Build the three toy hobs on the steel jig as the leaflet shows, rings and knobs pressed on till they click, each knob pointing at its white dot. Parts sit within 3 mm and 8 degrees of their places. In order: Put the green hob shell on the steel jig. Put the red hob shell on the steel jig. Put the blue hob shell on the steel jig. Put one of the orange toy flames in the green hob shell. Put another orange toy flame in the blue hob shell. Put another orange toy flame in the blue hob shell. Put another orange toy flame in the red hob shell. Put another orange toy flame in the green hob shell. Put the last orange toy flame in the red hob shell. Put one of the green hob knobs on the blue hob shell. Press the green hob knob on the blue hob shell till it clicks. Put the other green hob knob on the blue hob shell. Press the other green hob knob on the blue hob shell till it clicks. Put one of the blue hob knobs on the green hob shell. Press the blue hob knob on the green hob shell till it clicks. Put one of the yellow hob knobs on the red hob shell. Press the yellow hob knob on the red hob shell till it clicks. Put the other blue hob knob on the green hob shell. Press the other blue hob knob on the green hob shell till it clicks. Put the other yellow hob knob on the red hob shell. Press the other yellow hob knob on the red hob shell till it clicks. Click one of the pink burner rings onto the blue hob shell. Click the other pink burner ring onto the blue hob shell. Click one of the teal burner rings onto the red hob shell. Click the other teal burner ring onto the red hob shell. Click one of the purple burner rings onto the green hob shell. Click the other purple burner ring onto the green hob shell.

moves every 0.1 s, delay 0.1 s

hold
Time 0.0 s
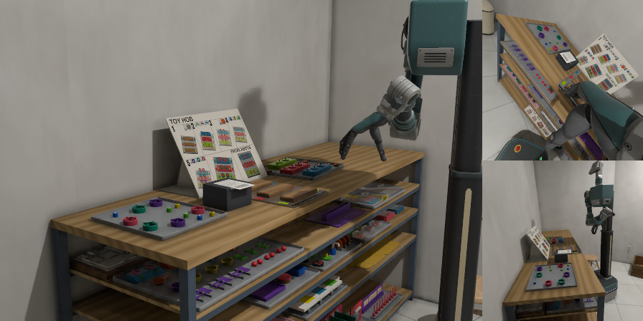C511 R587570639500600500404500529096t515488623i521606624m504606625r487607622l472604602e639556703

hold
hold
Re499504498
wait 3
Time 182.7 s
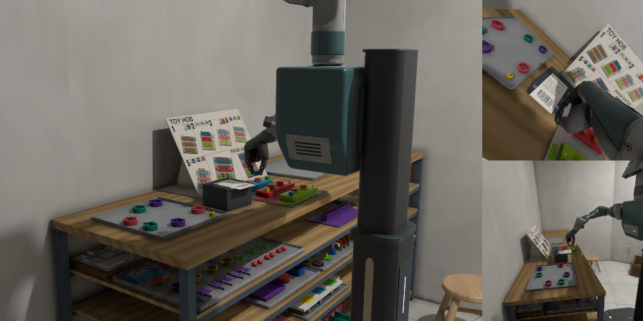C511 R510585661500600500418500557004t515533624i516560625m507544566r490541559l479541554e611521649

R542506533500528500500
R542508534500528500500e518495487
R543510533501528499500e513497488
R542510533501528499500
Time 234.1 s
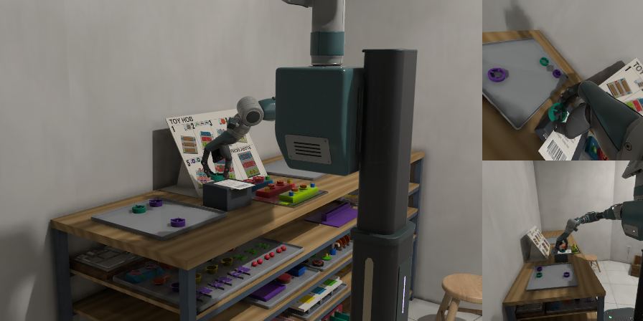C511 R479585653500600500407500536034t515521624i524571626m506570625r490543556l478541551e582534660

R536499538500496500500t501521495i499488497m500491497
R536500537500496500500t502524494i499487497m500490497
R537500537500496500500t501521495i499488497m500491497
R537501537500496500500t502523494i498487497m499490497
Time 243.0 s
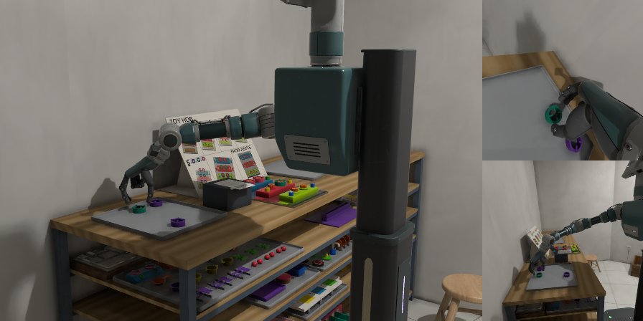C511 R416605645500600500401500517051t515514624i524580626m507580625r490540566l478540559e523545647

R500512499
R501508498
hold
hold
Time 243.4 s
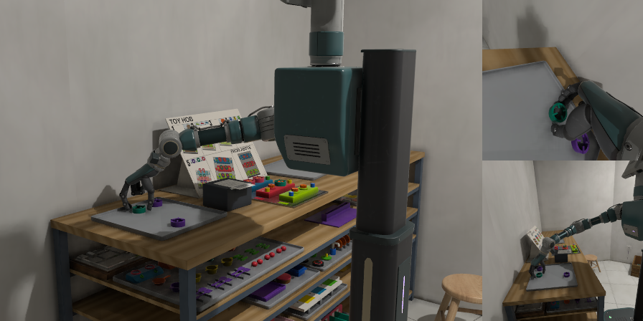C511 R416609645500600500401500517051t515514624i524580626m507580625r490540566l478540559e522547646

hold
Rt500505500i500495500m500495500
hold
Rt500505500i500494500m500495500
Rt500504500i500494500m500495500
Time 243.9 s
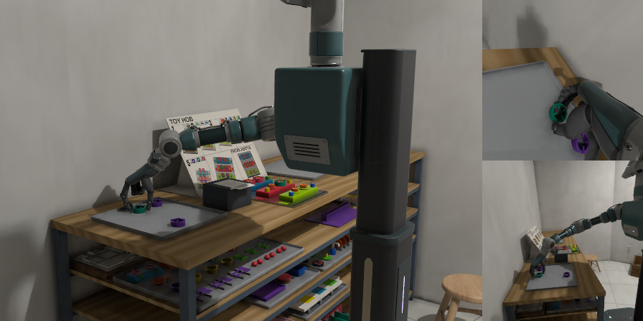C511 R416609645500600500401500517042t515518625i524575626m507575625r490540566l478540559e522547646

Rt500504500i500494500m500495500
Rt500501500i500497500m500495500
Rm499500500
Rt501511498i499494499m500497499r500500499
Rt502521495i498489497m500493497r500500497l500500497
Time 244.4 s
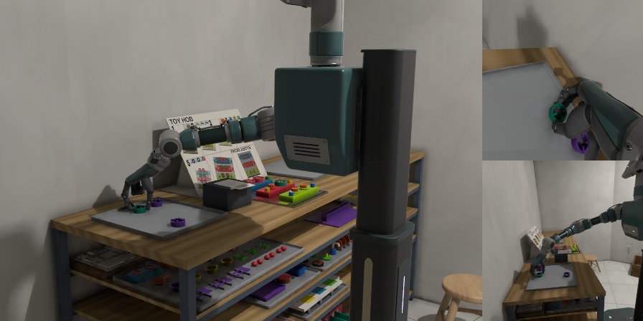C511 R416609645500600500401500517038t515519625i524571626m506571625r490540566l478540559e522547646

Rt502524494i498488497m500490497l501500497
R500493499i498486497m499490497r500500497
R500481499r500500497l501501498
R505470502500502500500t501519496i499488497m500492498l501500498
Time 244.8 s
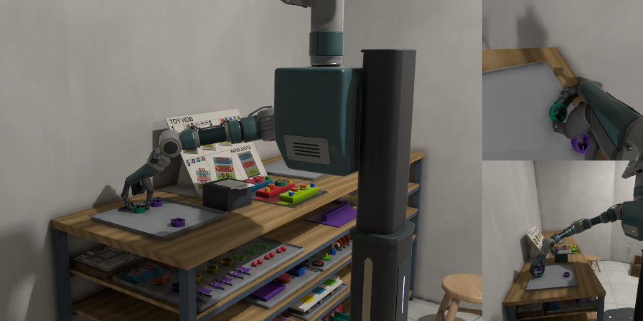C511 R416608645500600500401500517034t515521624i524571626m506570625r490540563l479540556e522546646

R515465506500504500500r500500497l500500498
R526468512500505500500l500500498
R537476517500505499500t502522495i498488497m500491497r500501497l500500498
R544483520500505499500t503525494i498487497m500490497l500501498e539489519
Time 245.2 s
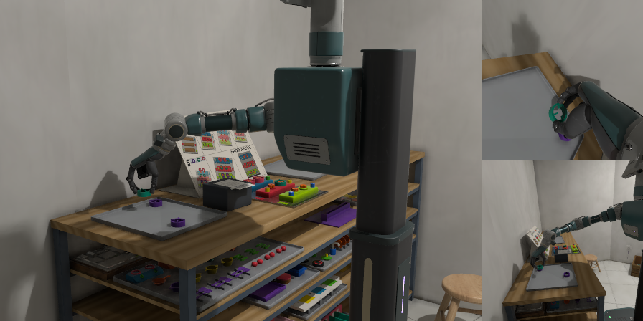C511 R422595648499600500402499522034t514521624i524570626m506570625r490540559l479540554e529541651

R546485521500505500500t503527492i498486496m500489496e544487518
R546486520500506500500r500501499l500501499e543491514
R546487520500506499500i498485496l500501499e544492511
R546489521500506499500r499501499
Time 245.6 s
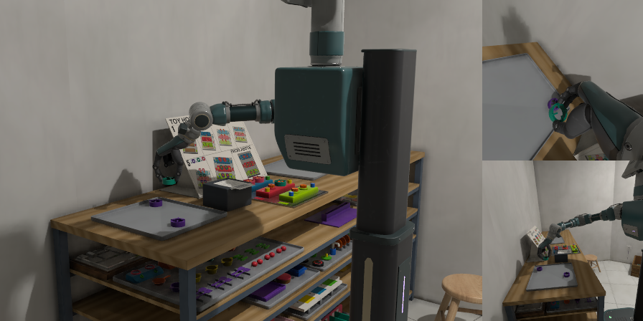C511 R441588657499600500404499530034t514522624i524570626m507570625r490541557l478541552e548536659

R546492522500505499500
R547495522500505499500
R547497522500506500500t502523494i498487497m499490497r500502499
R548498521499506500500t502518496i499489498m499492498
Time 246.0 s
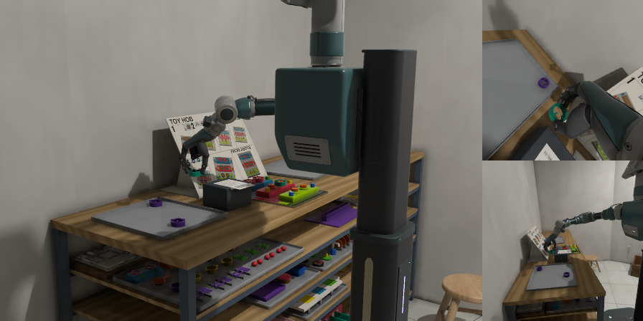C511 R461585667500600501407500537034t515522624i524570626m507570625r490542556l478542551e567533661

R547499521499505500500
R547500522500505499500i499488497
R547500522500506499500m500492497
R548501522500506500500
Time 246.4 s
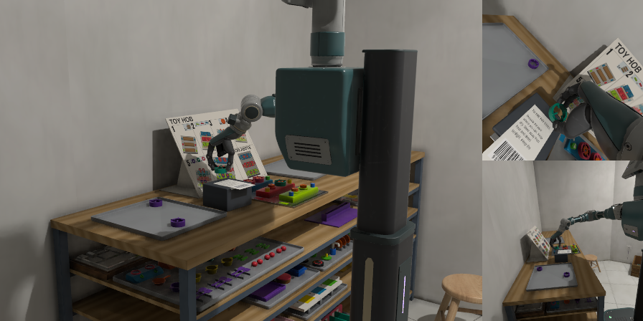C511 R482585677500600500411500545034t515521624i524571626m506570625r490543556l478542551e586530659

R547503522500506500500
R546507521500506499500
R545512520500505499500
R544517520500505500500
